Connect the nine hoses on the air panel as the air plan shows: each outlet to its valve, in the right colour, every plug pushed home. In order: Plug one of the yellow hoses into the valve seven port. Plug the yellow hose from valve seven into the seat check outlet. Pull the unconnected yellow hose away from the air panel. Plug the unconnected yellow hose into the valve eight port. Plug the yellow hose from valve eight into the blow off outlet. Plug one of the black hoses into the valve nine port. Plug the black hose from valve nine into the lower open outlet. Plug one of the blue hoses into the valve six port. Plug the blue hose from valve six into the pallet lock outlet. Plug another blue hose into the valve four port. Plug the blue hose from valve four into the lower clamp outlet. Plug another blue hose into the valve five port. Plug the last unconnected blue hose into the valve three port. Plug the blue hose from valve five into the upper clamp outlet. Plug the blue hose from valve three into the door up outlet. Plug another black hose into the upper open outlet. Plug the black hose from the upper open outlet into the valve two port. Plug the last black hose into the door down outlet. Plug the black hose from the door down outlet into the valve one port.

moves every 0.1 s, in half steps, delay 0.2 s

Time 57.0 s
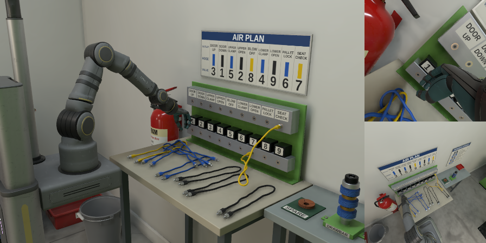C517 R498623636516598512578480559013t513527604i518552606m504552605e423535574

hold
R501500497
hold
R501502497500498500500
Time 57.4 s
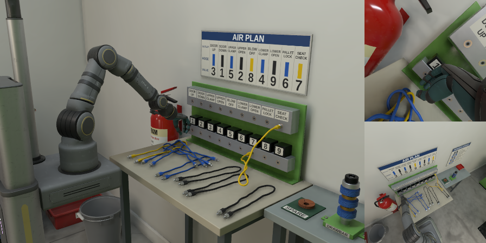C517 R498628638516598513577479560013t513527604i518552606m504552605e424537577

R502506499499490503500
R502512499500480504500
R504512500500474506500
R504512500502472506500
R504510500502472506500
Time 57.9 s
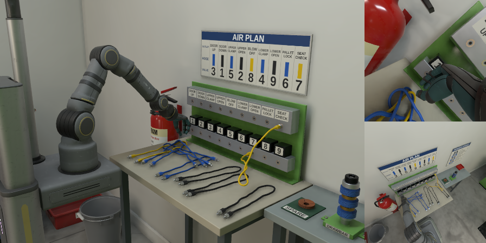C517 R498630638515598513574480564013t513527604i518552606m504552605e429537574

R504512500502472506500
R504512500500472506500
R505512502500470506500
R505510502502470506500
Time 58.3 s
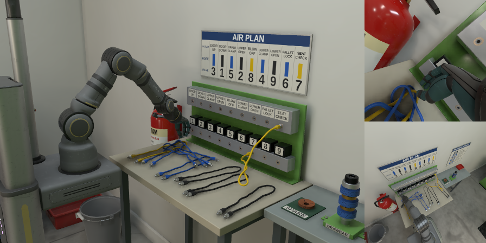C517 R498632638509598516562482576013t513527604i518552606m504552605e441540564

R507508501502472506500
R506508500502472506500
R504512500502474506500
R503518503502482506500
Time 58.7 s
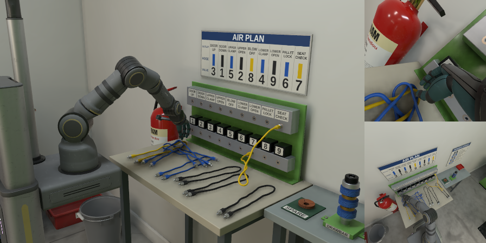C517 R499634639503599516548484586013t513527604i518552606m504552605e455548551

R502522504
R500522504
R499518503
hold
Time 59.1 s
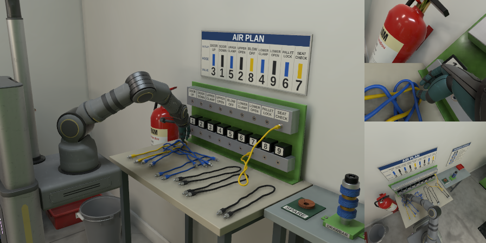C517 R499637639498598517538485591013t513527604i518552606m504552605e463559543

Rt500499501
R500502500
hold
hold
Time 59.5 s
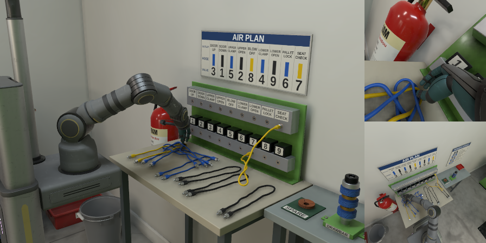C517 R499639639497598517538485591013t513527604i518552606m504552605e464560544

R500500500
R500500500500498500500
R500504504496494500500
R501510508489488500500
